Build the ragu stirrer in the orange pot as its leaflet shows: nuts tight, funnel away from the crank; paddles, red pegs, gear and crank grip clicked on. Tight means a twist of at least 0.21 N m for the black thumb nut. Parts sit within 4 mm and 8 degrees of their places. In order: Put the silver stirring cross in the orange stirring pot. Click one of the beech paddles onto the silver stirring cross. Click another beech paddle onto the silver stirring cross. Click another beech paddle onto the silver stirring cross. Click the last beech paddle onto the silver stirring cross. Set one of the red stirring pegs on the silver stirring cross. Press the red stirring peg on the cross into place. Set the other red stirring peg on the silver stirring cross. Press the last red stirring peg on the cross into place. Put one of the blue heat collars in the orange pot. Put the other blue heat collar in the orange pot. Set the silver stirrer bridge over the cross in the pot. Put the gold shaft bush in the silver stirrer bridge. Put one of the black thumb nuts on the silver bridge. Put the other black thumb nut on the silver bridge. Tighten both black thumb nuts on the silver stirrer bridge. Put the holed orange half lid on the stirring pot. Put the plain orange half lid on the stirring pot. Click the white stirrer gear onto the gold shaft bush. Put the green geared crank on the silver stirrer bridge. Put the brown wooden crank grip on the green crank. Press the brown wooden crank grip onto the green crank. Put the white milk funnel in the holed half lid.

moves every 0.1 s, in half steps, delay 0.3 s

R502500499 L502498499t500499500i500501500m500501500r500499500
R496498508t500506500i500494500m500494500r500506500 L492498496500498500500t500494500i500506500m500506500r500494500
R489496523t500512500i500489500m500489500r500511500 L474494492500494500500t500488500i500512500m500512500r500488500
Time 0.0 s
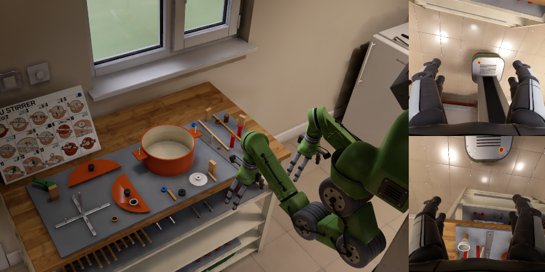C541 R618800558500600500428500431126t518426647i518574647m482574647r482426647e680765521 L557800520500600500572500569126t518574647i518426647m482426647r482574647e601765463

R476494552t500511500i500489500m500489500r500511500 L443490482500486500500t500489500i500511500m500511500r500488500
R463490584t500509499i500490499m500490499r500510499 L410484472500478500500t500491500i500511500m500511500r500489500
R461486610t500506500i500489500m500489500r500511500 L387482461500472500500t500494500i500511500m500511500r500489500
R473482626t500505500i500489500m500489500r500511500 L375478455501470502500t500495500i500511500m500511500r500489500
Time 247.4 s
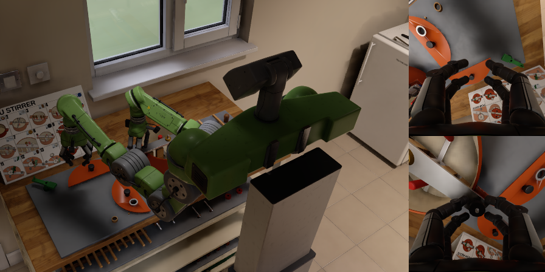C541 R452806581500600500473500404032t519478646i518526646m482523647r482473646e521757547 L400790544499600500400499490030t518523646i518477647m482477646r482523647e458750497

Ri500494500
hold
hold
R504482498 Lt500503500i500497500m500497500r500503500
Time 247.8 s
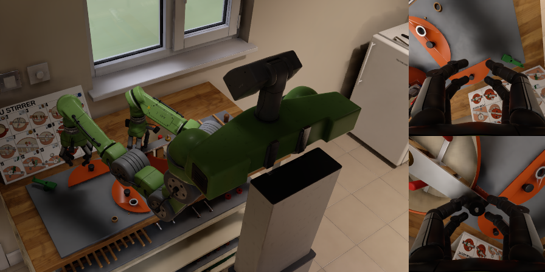C541 R452806581500600500472500404032t519477647i518525647m482523647r482475647e521757547 L400791544499600500400499490030t518523646i518477647m482477646r482523647e458750497

R507462500 L506498499t500505500i500495500m500495500r500505500
R519448508 L516504499500496500500
R536444518 L531514497500492500500
R567454536 L556530492500484500500i500499500
R595468556 L580544489500476500500
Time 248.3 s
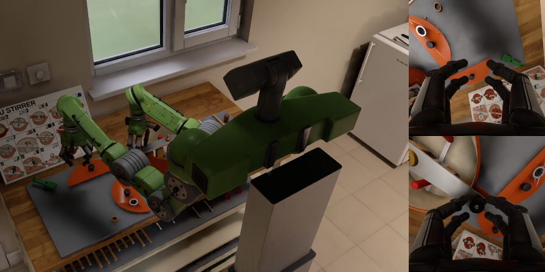C541 R452802581499600500472500404031t519477647i518523647m482523647r482477647e521756547 L400791544499600500400499490035t518525646i518474647m482475646r482525647e458750497

R613476565 L600556488500472500500
R620478570 L607562489498470499500
R621486571 L610564488498468499500
R621492571 L608564487498468499500
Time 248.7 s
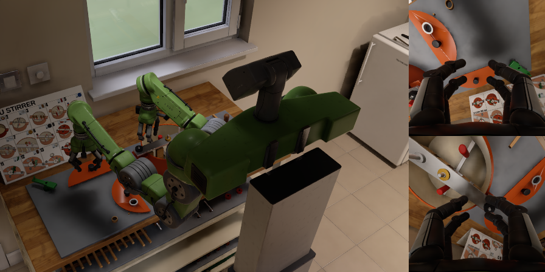C541 R465793589499600500472500404030t519477647i518523647m482523647r482477647e528756551 L410797543499600500402499479040t518528646i518472647m482472646r482528647e466758493

R621498571 L598564487498470499500
R621500571 L583560489498474499500
R620502572 L556548492498482499500
R620504572 L531534497
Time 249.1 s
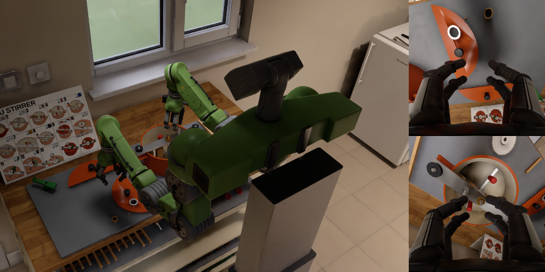C541 R490789605498600500472500404030t519477647i518523647m482523647r482477647e543756555 L434811541498600500410498457040t518528646i518472647m482472646r482528647e482773485

R618504571 L513516499501498498500
R618502569
R618502569
R616502567
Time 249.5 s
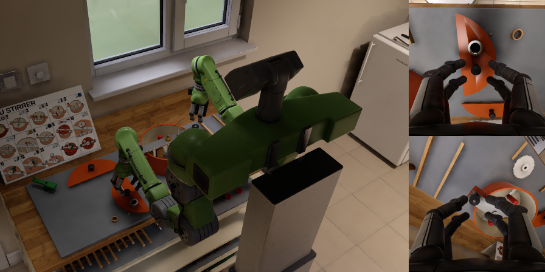C541 R516790620499600500472500404030t519477647i518523647m482523647r482477647e556755560 L446821539498600499417498445040t518528646i518472647m482472646r482528647e490782480

R610502563
R599500558
R573500542
R545500526
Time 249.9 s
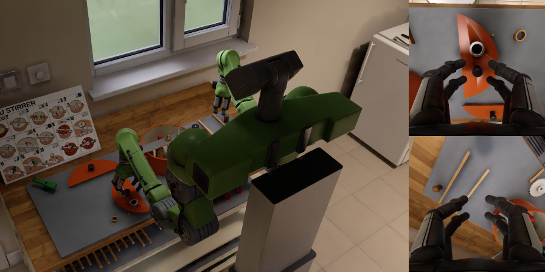C541 R541791636499600499472499404030t519477647i518523647m482523647r482477647e567754568 L447822539499600499417499444040t518528646i518472647m482472646r482528647e490782480

R520498509
hold
R499498494
hold
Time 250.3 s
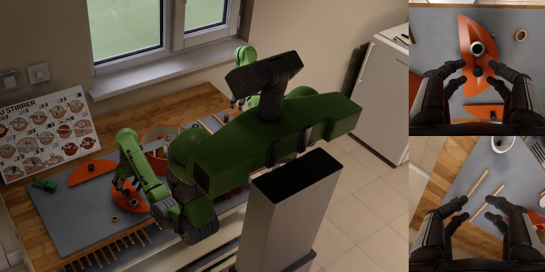C541 R558791646499600499472499404030t519477647i518523647m482523647r482477647e573752575 L447822539499600499417499445040t518528646i518472647m482472646r482528647e490782480

hold
hold
R498498499 L499500497
R495498497 L498500496
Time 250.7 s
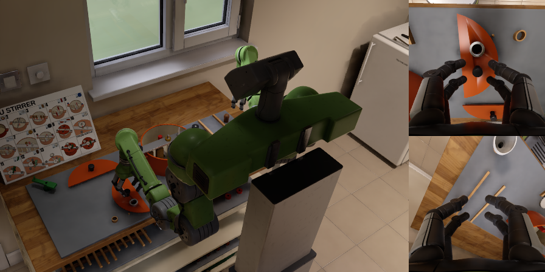C541 R558791647500600500472500404030t519477647i518523647m482523647r482477647e574752575 L447822539499600499417499445040t518528646i518472647m482472646r482528647e490782480

Re501452488 Le499468497
Le501466498
Le501466498
Le501468498
hold
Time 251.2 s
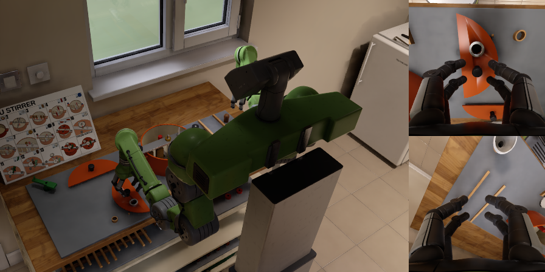C541 R558792647500600500472500404030t519477647i518523647m482523647r482477647e574749574 L447822539499600499417499445040t518528646i518472647m482472646r482528647e490782479

hold
hold
R499498497
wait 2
L501516496501498498500
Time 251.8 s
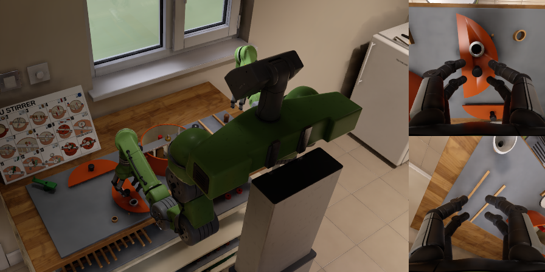C541 R557791647500600500472500404030t519477647i518523647m482523647r482477647e574746573 L447822539499600499417499445040t518528646i518472647m482472646r482528647e490782480

L502534494e503510492
L501540496
L499536497
L499522497
hold
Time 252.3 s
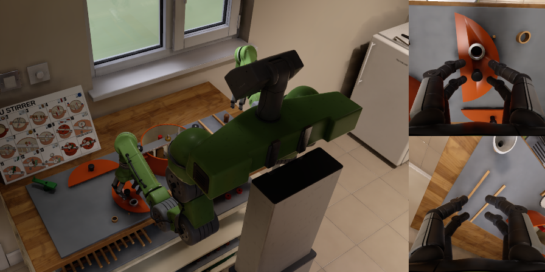C541 R557791647500600500472500404030t519477647i518523647m482523647r482477647e574746573 L447827539500600499417499444040t518528646i518472647m482472646r482528647e490783479

hold
hold
Lm500509502r500490501
hold
Lm500511501r500489501
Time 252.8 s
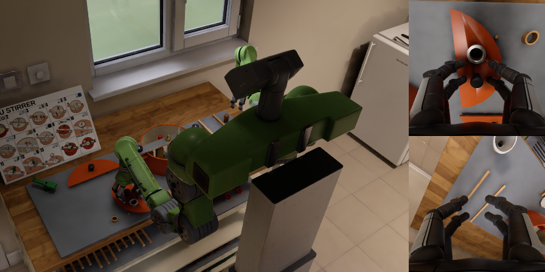C541 R557791647500600500472500404030t519477647i518523647m482523647r482477647e574746573 L447831539500600499417499444040t518528646i518472647m482472646r482528647e491786478

Lm500513498r500488499
Lm500510498r500487498
Lm500515497r500485497
Lm500515496
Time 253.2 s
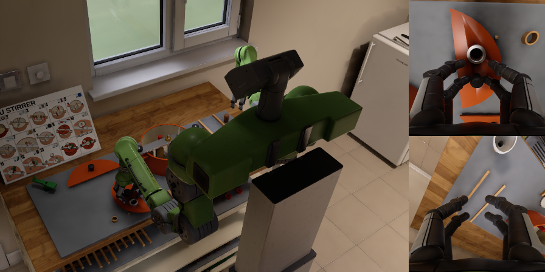C541 R557791647500600500472500404030t519477647i518523647m482523647r482477647e574746573 L447831539500600499417499444040t518528646i518472647m482482648r482519648e491786478

Lm500516495
Lr500488496
Lm500514495
Lr500487495
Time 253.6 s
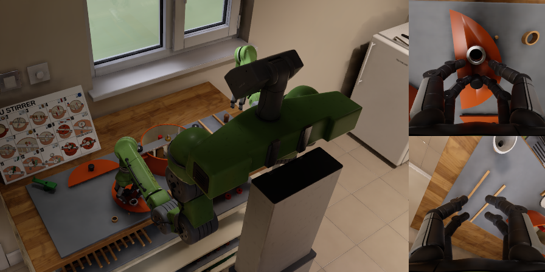C541 R557791647500600500472500404030t519477647i518523647m482523647r482477647e574746573 L447831539500600499417499444040t518528646i518472647m482486649r482515649e491786478

hold
L501496498
L501484498
L500466500
L499438504501506498500
L498412513501512498500
L499388523500516500500
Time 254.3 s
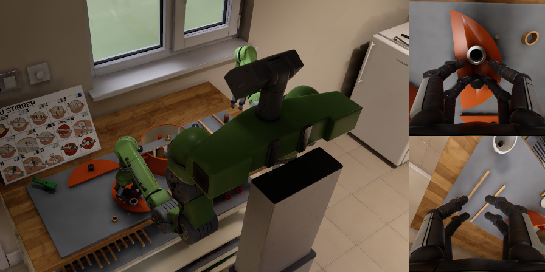C541 R557791647500600500472500404030t519477647i518523647m482523647r482477647e574746573 L447830539500600499417500444040t518528646i518472647m482486649r482515649e491785478

L500376532500522500500
L502390540500530500500
L503416548500538500500
L506444569500554500500
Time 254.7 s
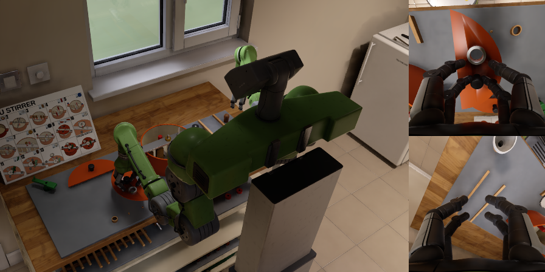C541 R557791647500600500472500404030t519477647i518523647m482523647r482477647e574746573 L446812542500600500413500450040t518528646i518472647m482486649r482515649e488775482

L514464592502570501500
L525474609502584501500
L535476616503592499500
L549478613503594499500
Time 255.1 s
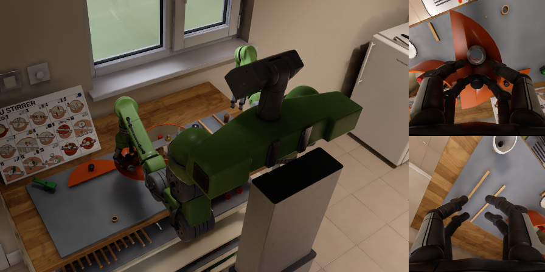C541 R557791647500600500472500404030t519477647i518523647m482523647r482477647e574746573 L447794553500600499402500478040t518528646i518472647m482486649r482515649e485758492

L557480604504590501500
L557484587504576501500
L549490567504562501500
L534496543506542499500
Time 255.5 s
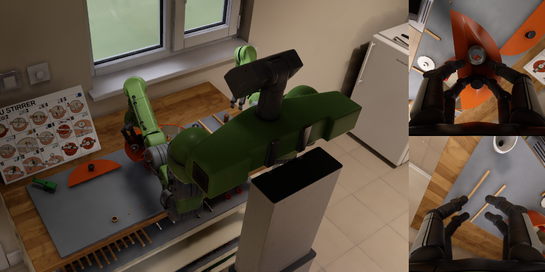C541 R557792647500600500472500404030t519477647i518523647m482523647r482477647e574746573 L454790578501600498410501543040t518528646i518472647m482486649r482515649e483748511

L520498524506524499500
L509498508504512501500
hold
hold
